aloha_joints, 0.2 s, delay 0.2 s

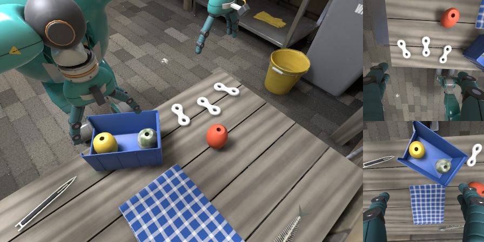R joints 128 51 -71 99 101 -96 -12, 505 -49 286, 0 0 -100, 0 100 0, 126, tips 0 -75 146, 12 74 147, -12 74 147. L joints 88 103 -37 115 -73 98 -49, 445 363 298, 0 0 -100, 0 -100 0, 126, tips 0 75 145, 12 -74 147, -12 -74 147. Torso joints 267. Camera 825 -92 666, -45 38 -81, 64 77 0
[1.544, 1.794, -0.644, 2.011, -1.278, 1.715, -0.847, 1.00, 0.000, 0.075, 0.145, 0.012, -0.074, 0.147, -0.012, -0.074, 0.147, 2.236, 0.897, -1.243, 1.732, 1.761, -1.684, -0.217, 1.00, 0.000, -0.075, 0.146, 0.012, 0.074, 0.147, -0.012, 0.074, 0.147, 0.267]

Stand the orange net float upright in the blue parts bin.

[1.554, 1.731, -0.654, 1.991, -1.319, 1.731, -0.788, 0.87, 0.000, 0.063, 0.146, 0.012, -0.062, 0.147, -0.012, -0.062, 0.147, 2.223, 0.938, -1.235, 1.757, 1.763, -1.686, -0.234, 1.00, 0.000, -0.075, 0.146, 0.012, 0.074, 0.147, -0.012, 0.074, 0.147, 0.267]
